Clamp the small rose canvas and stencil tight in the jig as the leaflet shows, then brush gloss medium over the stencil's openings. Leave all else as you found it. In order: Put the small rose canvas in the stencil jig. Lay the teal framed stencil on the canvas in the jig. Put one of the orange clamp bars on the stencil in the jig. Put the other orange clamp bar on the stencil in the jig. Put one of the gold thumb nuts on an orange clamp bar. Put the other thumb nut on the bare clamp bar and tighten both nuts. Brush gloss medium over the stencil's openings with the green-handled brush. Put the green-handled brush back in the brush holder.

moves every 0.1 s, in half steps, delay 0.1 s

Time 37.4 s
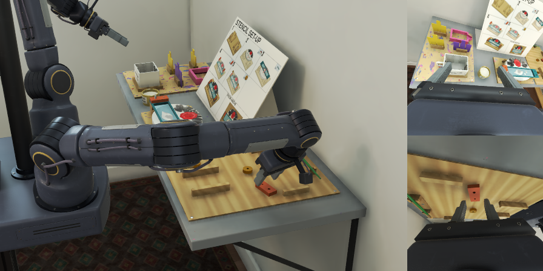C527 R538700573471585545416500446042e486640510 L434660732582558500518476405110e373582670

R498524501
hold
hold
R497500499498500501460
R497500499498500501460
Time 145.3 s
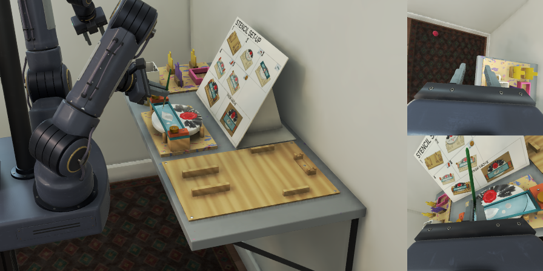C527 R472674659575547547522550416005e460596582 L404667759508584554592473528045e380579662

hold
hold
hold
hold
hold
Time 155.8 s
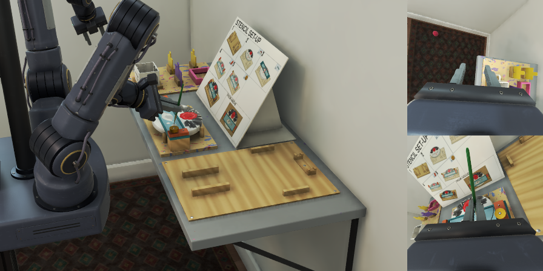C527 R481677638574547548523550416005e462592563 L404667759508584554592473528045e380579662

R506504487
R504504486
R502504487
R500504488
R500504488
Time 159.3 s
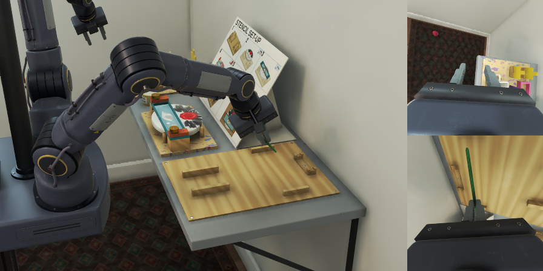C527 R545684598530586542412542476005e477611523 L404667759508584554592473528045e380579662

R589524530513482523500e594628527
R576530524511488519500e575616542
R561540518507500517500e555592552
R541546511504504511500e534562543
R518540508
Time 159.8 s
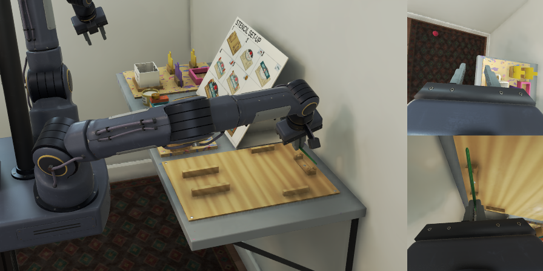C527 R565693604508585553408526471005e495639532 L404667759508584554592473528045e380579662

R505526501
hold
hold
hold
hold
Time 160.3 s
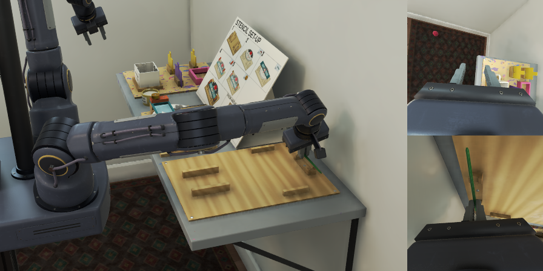C527 R567698605508585553408526472005e496641533 L404667759508584554592473528045e380579662

hold
R498500501
R498498501
hold
hold
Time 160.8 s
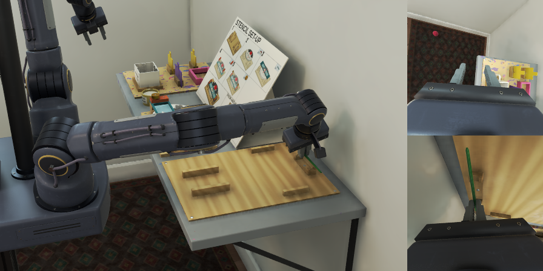C527 R567698605508585553408526472005e496641533 L404667759508584554592473528045e380579662

hold
hold
hold
hold
hold
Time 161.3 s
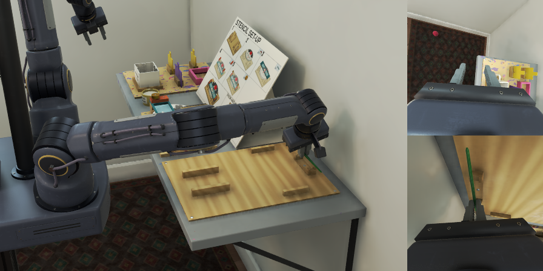C527 R567698605508585553408526472005e496641533 L404667759508584554592473528045e380579662

hold
hold
hold
hold
hold
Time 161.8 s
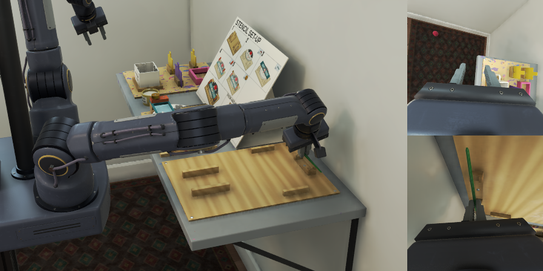C527 R567698605508585553408526472005e496641533 L404667759508584554592473528045e380579662

hold
hold
hold
hold
hold
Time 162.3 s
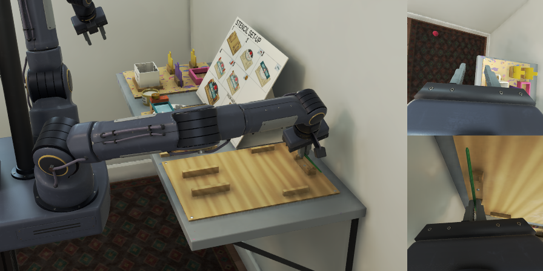C527 R567698605508585553408526472005e496641533 L404667759508584554592473528045e380579662

hold
hold
hold
hold
hold
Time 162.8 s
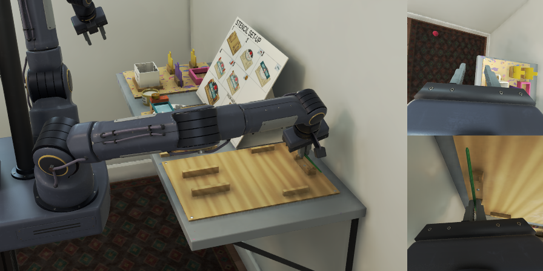C527 R567698605508585553408526472005e496641533 L404667759508584554592473528045e380579662

hold
hold
hold
hold
hold
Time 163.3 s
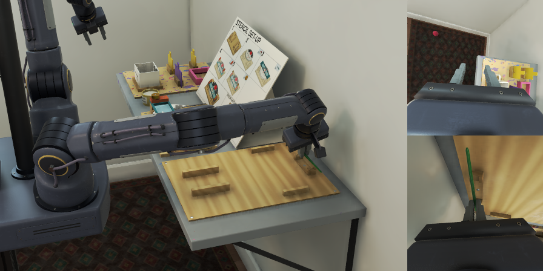C527 R567698605508585553408526472005e496641533 L404667759508584554592473528045e380579662

hold
hold
hold
hold
hold
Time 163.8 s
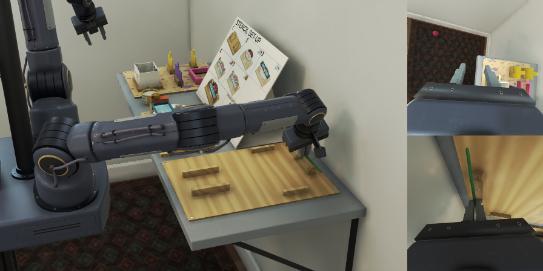C527 R567698605508585553408526472005e496641533 L404667759508584554592473528045e380579662

hold
hold
hold
hold
hold
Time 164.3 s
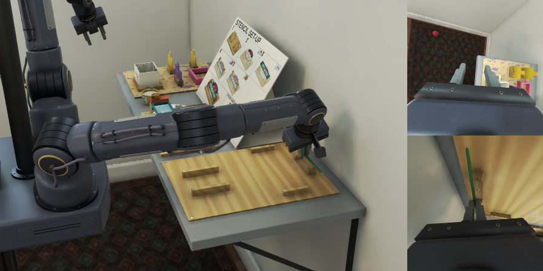C527 R567698605508585553408526472005e496641533 L404667759508584554592473528045e380579662

hold
hold
hold
hold
hold
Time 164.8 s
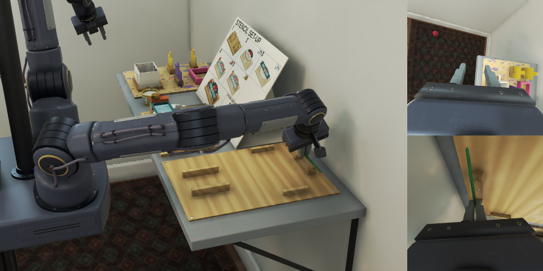C527 R567698605508585553408526472005e496641533 L404667759508584554592473528045e380579662

hold
hold
hold
hold
hold
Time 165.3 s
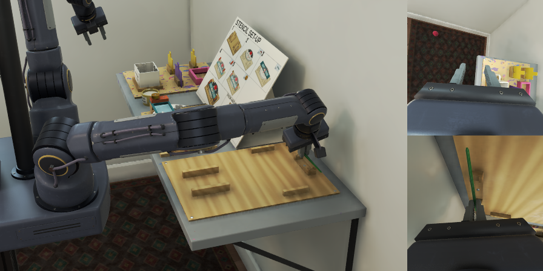C527 R567698605508585553408526472005e496641533 L404667759508584554592473528045e380579662

hold
hold
hold
hold
hold
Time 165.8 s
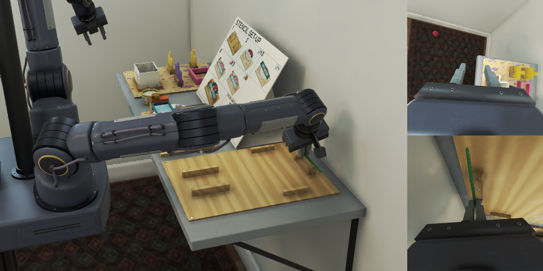C527 R567698605508585553408526472005e496641533 L404667759508584554592473528045e380579662

hold
hold
hold
hold
hold
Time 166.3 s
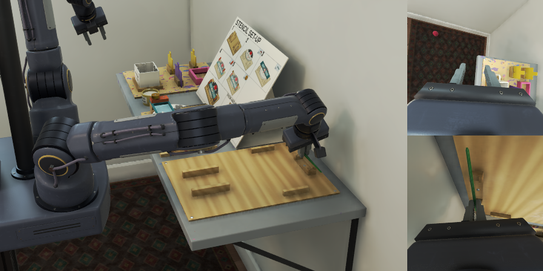C527 R567698605508585553408526472005e496641533 L404667759508584554592473528045e380579662

hold
hold
hold
hold
hold
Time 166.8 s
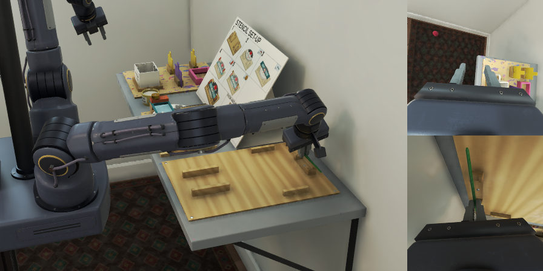C527 R567698605508585553408526472005e496641533 L404667759508584554592473528045e380579662

hold
hold
hold
hold
hold
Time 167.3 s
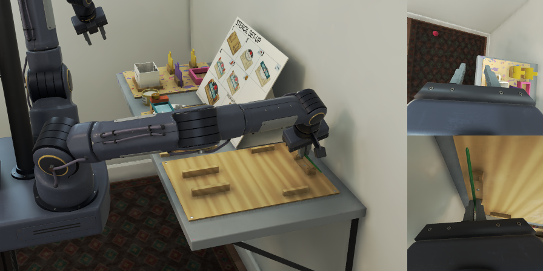C527 R567698605508585553408526472005e496641533 L404667759508584554592473528045e380579662

hold
hold
hold
hold
hold
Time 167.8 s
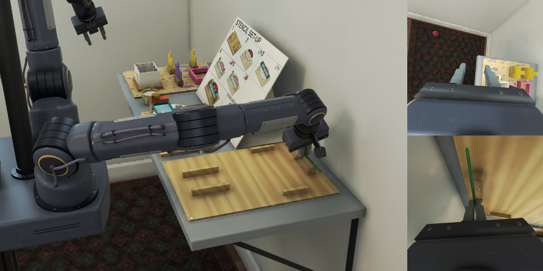C527 R567698605508585553408526472005e496641533 L404667759508584554592473528045e380579662

hold
hold
hold
hold
hold
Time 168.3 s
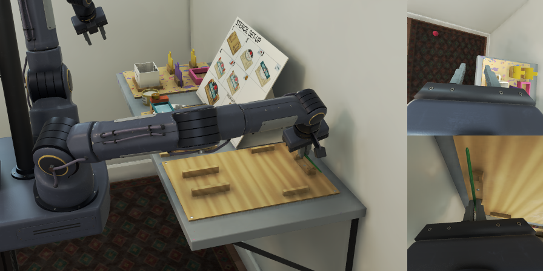C527 R567698605508585553408526472005e496641533 L404667759508584554592473528045e380579662

hold
hold
hold
R496510498503502501500
R496518498
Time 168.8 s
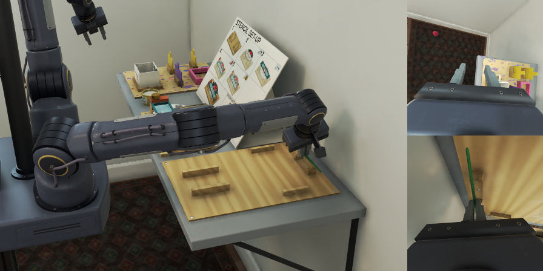C527 R567698605508584553408526472005e496641533 L404667759508584554592473528045e380579662

R498522497
R499518498500500500513
R499512498
hold
hold
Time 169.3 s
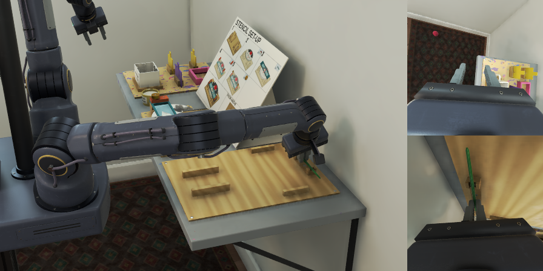C527 R567702605508584554407526473005e496643532 L404667759508584554592473528045e380579662

hold
hold
hold
hold
R494478497
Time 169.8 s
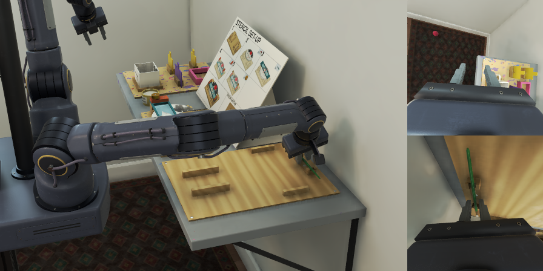C527 R567702605508584554407526473018e496643532 L404667759508584554592473528045e380579662

R488454495502500499540
R474436492502500499540
R456434488500500500540
R437434483500500500540e465448451
R425444478500500500540e457452441
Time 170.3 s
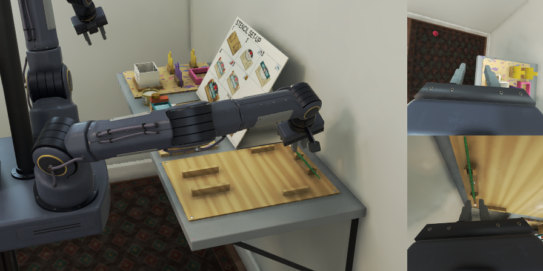C527 R560688603508584554407526474025e490632524 L404667759508584554592473528045e380579662

R419448475501500502528
R424452476
R439460482
R456474488
R476488495
